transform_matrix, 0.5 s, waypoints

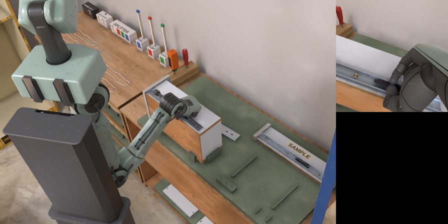R 453 -165 1006, 17 31 -94, 80 -60 -6, 0, tips 23 43 129, 25 65 130, 8 53 78, -14 51 69. Base. Camera -665 -580 2252, 64 28 -71, 27 -95 -13
matrix: 0.577 0.800 0.166 0.453 0.738 -0.598 0.313 -0.165 0.349 -0.058 -0.935 1.006; gripper: 0.000; thumb: 0.023 0.043 0.129; index: 0.025 0.065 0.130; middle: 0.008 0.053 0.078; ring: -0.014 0.051 0.069
base: 0.000 0.000 0.000

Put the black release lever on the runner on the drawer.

matrix: 0.596 0.784 0.174 0.453 0.723 -0.618 0.309 -0.165 0.349 -0.058 -0.935 1.005; thumb: 0.023 0.047 0.127; index: 0.026 0.062 0.128
base: 0.000 0.000 -0.001
